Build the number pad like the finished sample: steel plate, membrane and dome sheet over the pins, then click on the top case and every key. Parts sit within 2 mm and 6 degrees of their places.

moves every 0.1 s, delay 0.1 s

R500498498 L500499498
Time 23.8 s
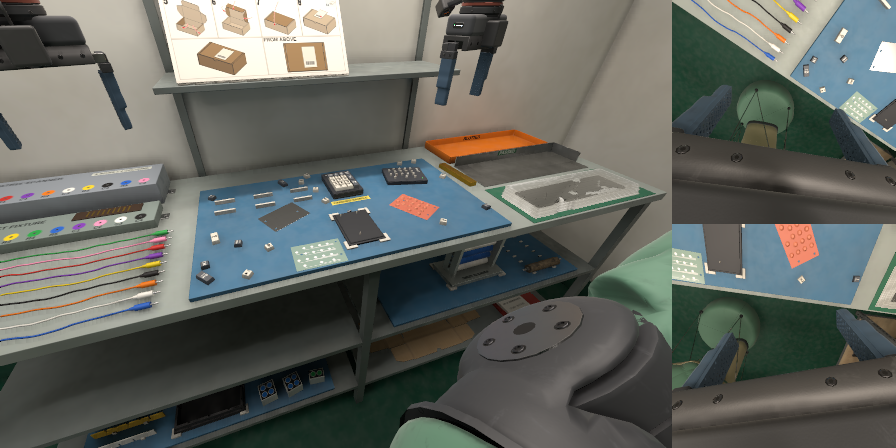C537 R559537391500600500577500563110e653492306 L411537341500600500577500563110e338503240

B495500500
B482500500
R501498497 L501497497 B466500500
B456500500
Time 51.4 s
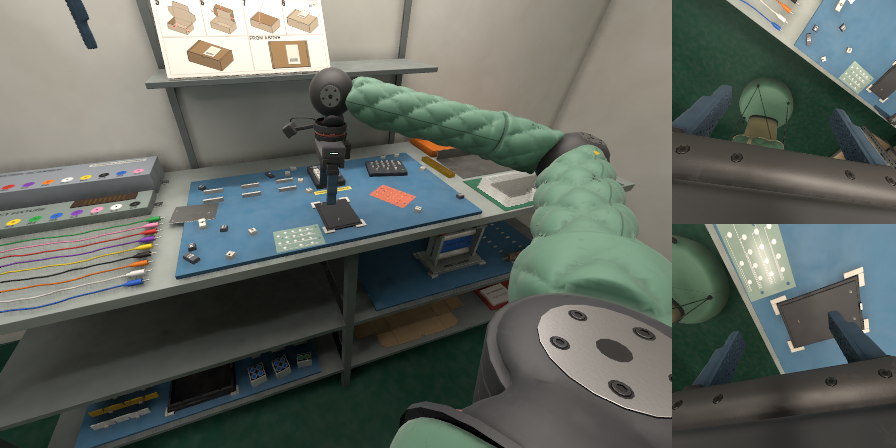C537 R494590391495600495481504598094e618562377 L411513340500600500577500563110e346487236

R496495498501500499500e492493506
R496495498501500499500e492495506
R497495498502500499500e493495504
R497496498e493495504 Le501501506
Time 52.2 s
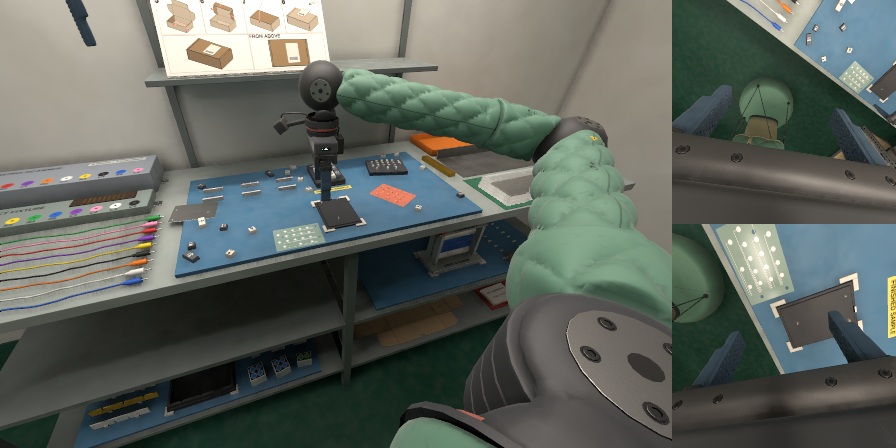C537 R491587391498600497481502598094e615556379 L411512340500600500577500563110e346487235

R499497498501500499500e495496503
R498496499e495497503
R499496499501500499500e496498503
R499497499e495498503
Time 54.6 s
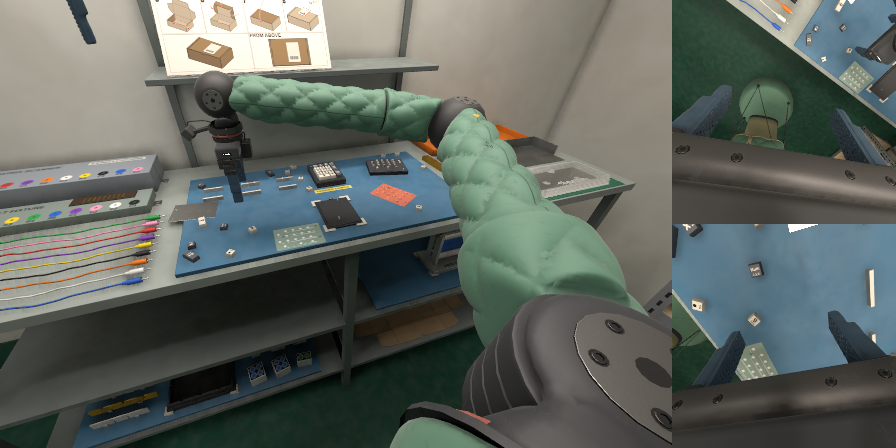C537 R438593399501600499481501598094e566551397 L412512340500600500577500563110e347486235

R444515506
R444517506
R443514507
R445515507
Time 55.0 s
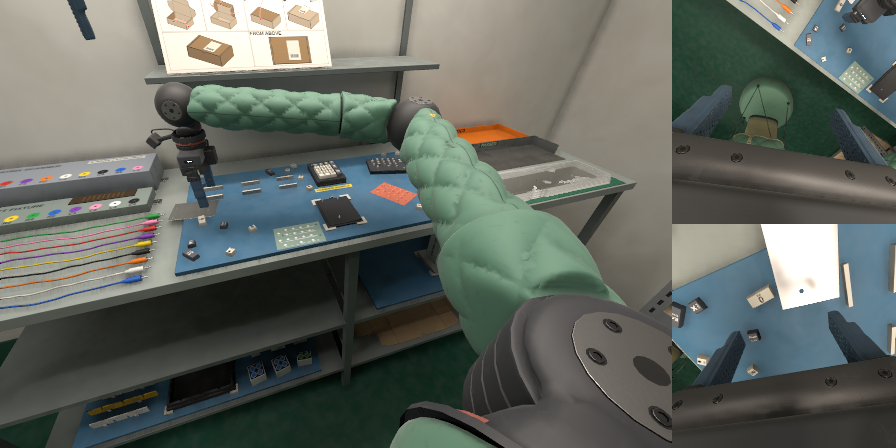C537 R415599402501600499481501598094e543552399 L412511340500600500577500563110e347486235

R449515506e445510495
R454515505e450508493
R466514504e462508494
R477514503e472513495
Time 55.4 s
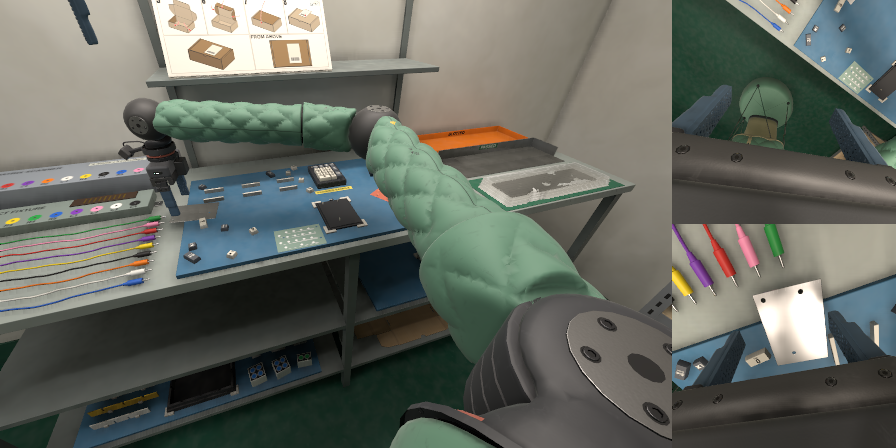C537 R395606404501600500481501598094e523554397 L412512340500600500577500563110e347485235

R489506502e483506497 Le498503506
R497504499
hold
hold
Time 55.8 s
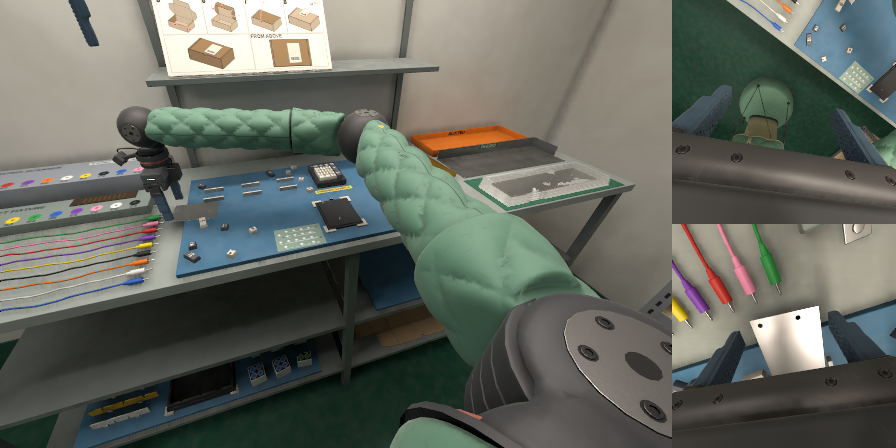C537 R391611405501600500481500598094e517557396 L412512340500600500577500563110e347487236

hold
R500499499500499500500
R500502499
R500507499500500500500
R500510500
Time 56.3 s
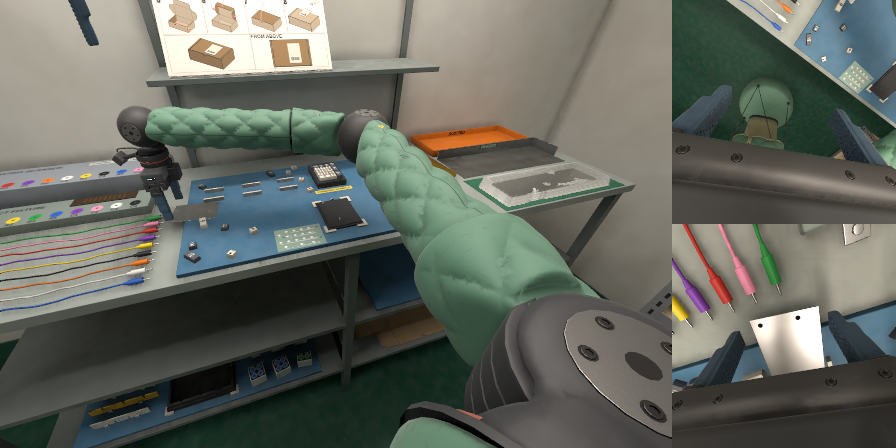C537 R391611405501600500480500598094e517557396 L412512340500600500577500563110e347487236

R500510500
R500507499
R500503498
R500500499500500501483
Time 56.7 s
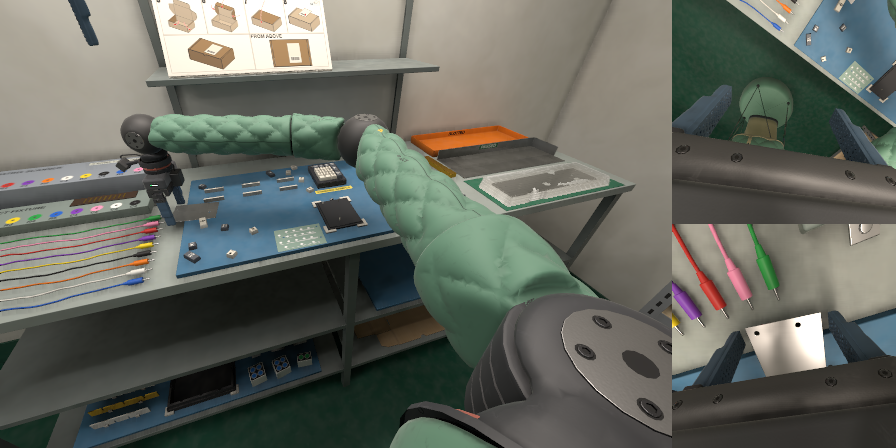C537 R391615406501600500481500598094e517560396 L412512340500600500577500563110e347487236

hold
R501499499
hold
hold
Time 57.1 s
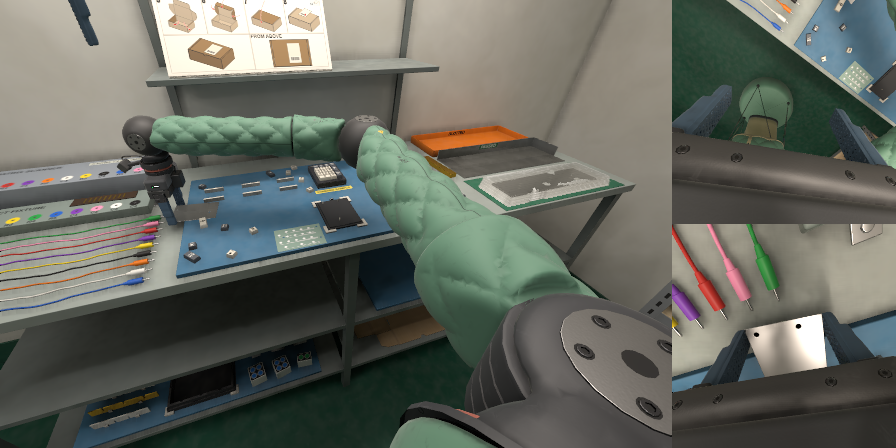C537 R391616406500600500481500598081e517560396 L412512340500600500577500563110e347487236

hold
R500492499
R500482499
R507477499501503500500
R520482499500507499500e512494502
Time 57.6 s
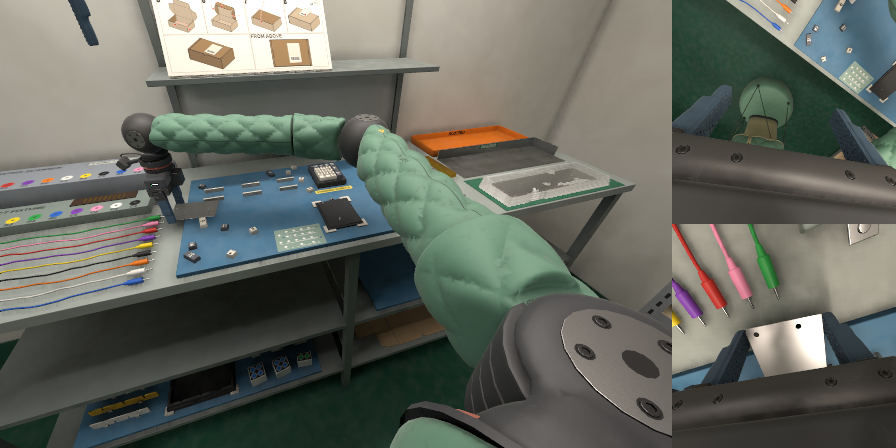C537 R391613405500600500481500598081e517559396 L412512340500600500577500563110e347487235

R535489500500513499500e527498505
R547491501500517500500e539500506 Le499506506
R554491501500520500500e546500505
R556493501499521500500e549501503
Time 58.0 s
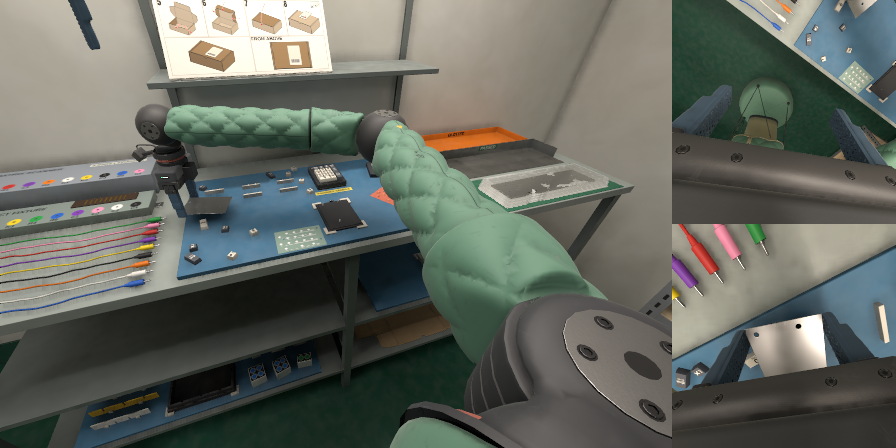C537 R403609406500600500497500600081e530557398 L412513340500600500577500563110e347487236

R555490501500521499500
R556493500500521499500
R556493500500521499500
R556495501499521500500
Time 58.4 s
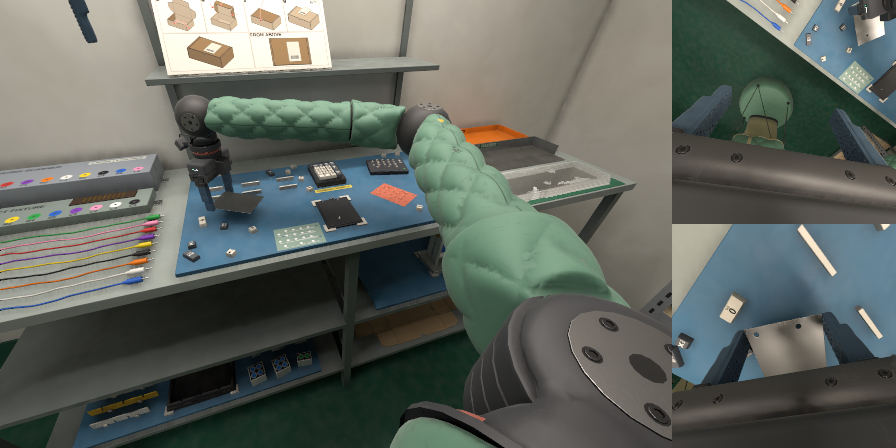C537 R426605406500600501527499596081e552555399 L412511340500600500577500563110e347487235

R556496501499521500500
R556497501500521499500e549500491
R556498501500520499500
R554499500500520499500
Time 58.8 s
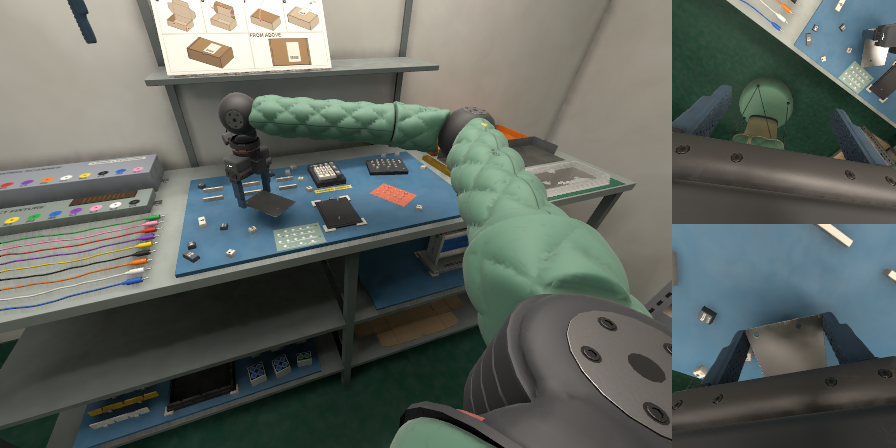C537 R449604407500600500554500584081e575556395 L412512340500600500577500563110e347487235

R555501500499521500500
R556502501500521500500
R556503501500521500500
R556503501500521499500e544502479
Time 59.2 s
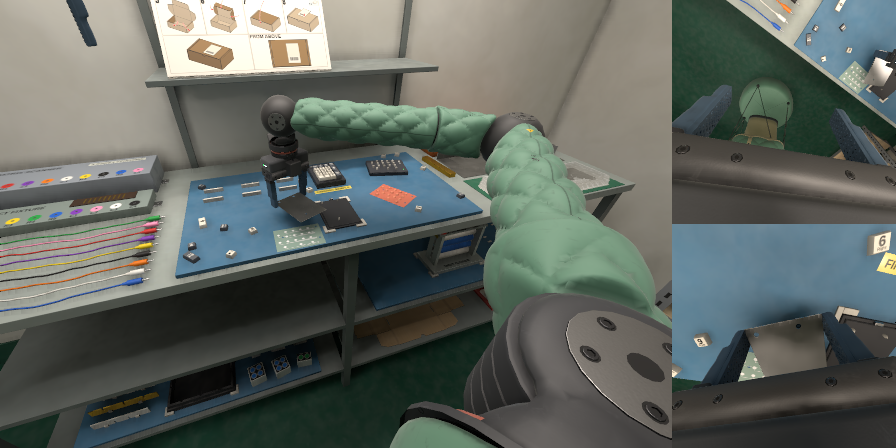C537 R468605408499600500574500568081e596557388 L412512340500600500577500563110e346487236

R554502501499520499500e542501478
R548502500499517499500e537502479
R540503500500515500500e531503481
R529502500500511500500
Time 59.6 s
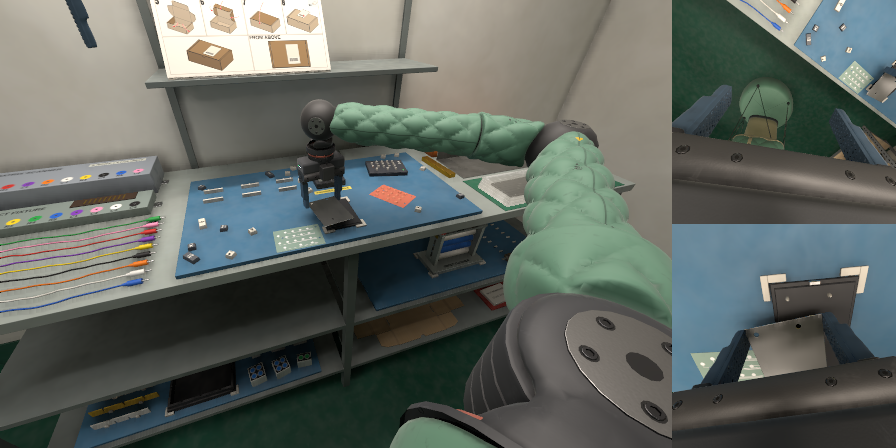C537 R493608409500600500591500541081e615558379 L411512340500600500577500563110e345488236

R518501500500507500500
R507500499
hold
hold
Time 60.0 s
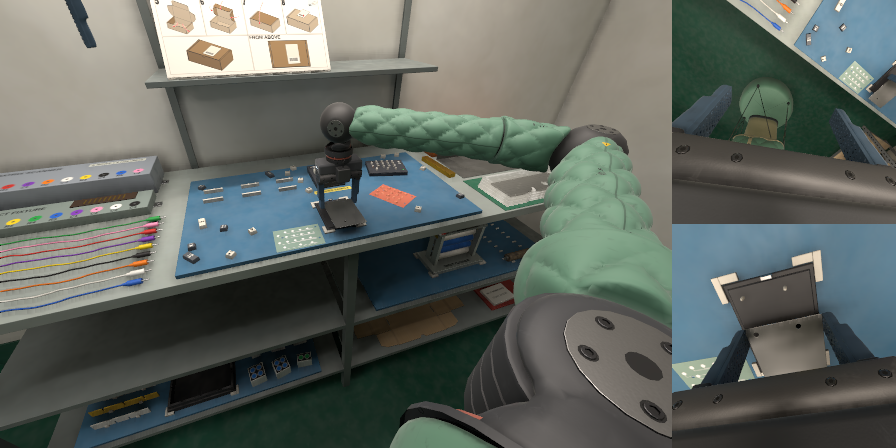C537 R501609409500600500595500531081e622558374 L411512340500600500577500563110e345488236

hold
R498498502
R496499506
R494501510
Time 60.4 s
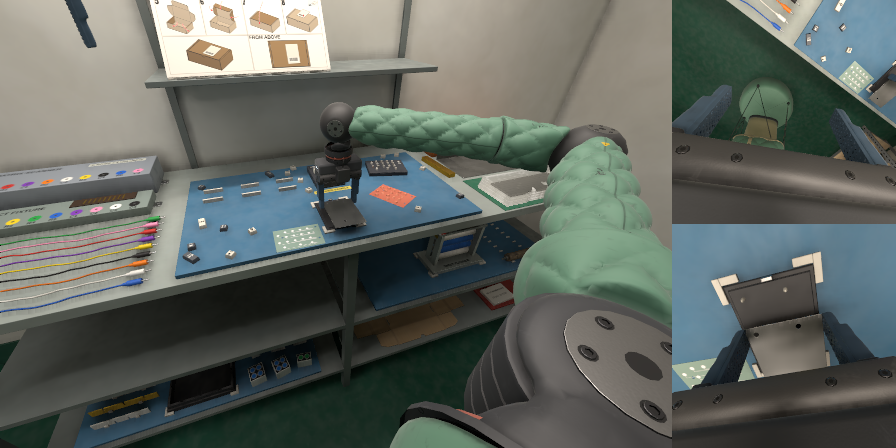C537 R501609410500600500595500531081e622558374 L411512340500600500577500563110e345488236

R493501512500499499500
R493501512
R493500510501499500500
R495500507
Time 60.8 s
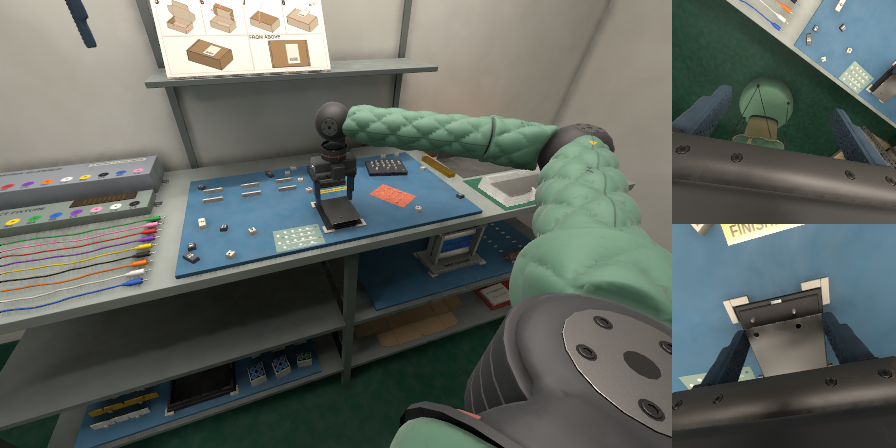C537 R498611415501600500595500532081e618559376 L411513340500600500577500563110e346488235

R497499505
R499500502
R499502499
R500503498
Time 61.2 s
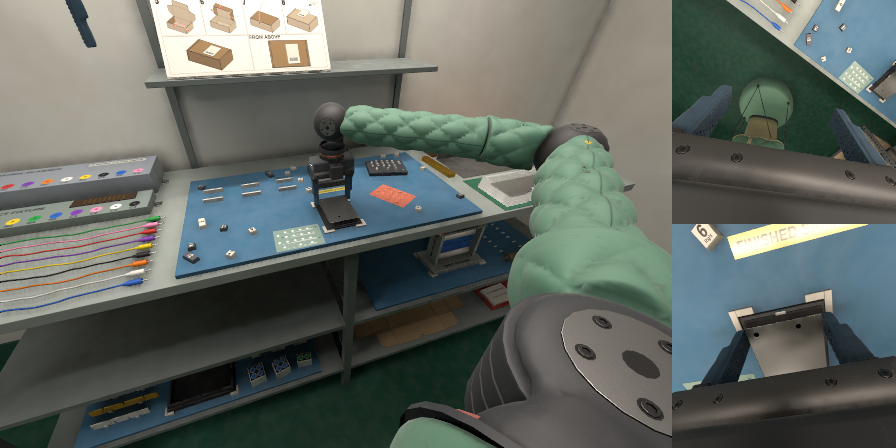C537 R497611417500600500595500532081e617559377 L411512340500600500577500563110e346487235

R500502499
R500500499
R500500499500499500510
R500499498500499500509
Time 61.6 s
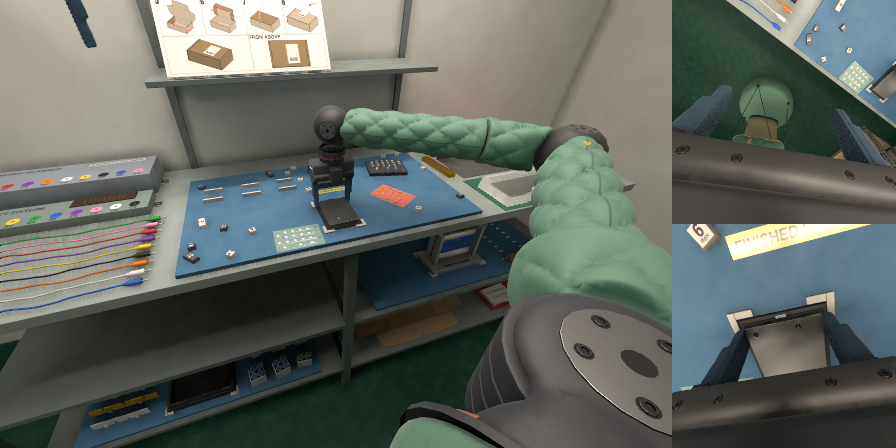C537 R497613417500600500595500532081e617559377 L411512340500600500577500563110e346488235

hold
hold
R500497499
R500490499
R500484499
